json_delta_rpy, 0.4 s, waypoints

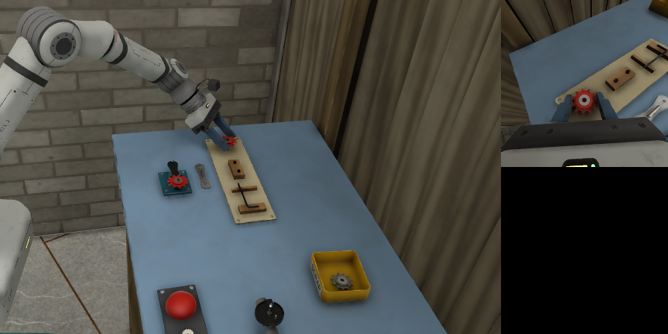R 642 358 34, 69 -23 -69, -32 -95 -1, 46. Camera 529 -864 910, 12 78 -61, 99 -7 11

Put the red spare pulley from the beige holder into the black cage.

{"arm": {"position": {"x": -23.1, "y": -19.0, "z": 23.0}, "rotation": {"roll": 0.1, "pitch": 0.8, "yaw": -4.9}, "grip": 0.33}}
